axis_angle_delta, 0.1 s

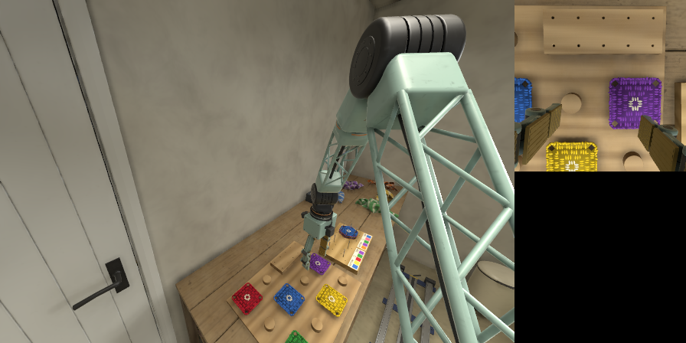R 688 -58 122, 2 -1 -100, 59 -81 2, 112. Base. Camera 73 210 776, 94 0 -34, 0 -100 0

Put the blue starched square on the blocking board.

position: -3.7 4.2 0.0; rotation: 0.18 0.37 0.91 2.7
base: 0.0 0.0 0.0
